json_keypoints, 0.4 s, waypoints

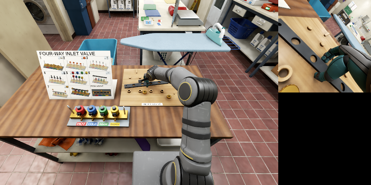R 621 112 881, 1 0 -100, 99 16 1, 39, tips 13 13 104, 20 65 105, 6 66 105. Base. Camera 17 160 1481, 65 1 -76, 1 -100 0
{"arm": {"points": [619.7, 111.4, 1001.1, 591.4, 106.7, 880.8, 650.1, 116.4, 881.3], "thumb": [12.9, 13.4, 104.3], "index": [19.6, 65.1, 105.3], "middle": [5.6, 65.7, 105.0]}, "base": [0.0, 0.0, 0.000]}

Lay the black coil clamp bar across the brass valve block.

{"arm": {"points": [619.7, 111.3, 1000.0, 597.8, 107.6, 879.8, 643.9, 115.3, 880.3], "thumb": [12.8, 18.8, 104.4], "index": [20.1, 59.6, 105.4], "middle": [5.6, 57.3, 105.0]}}
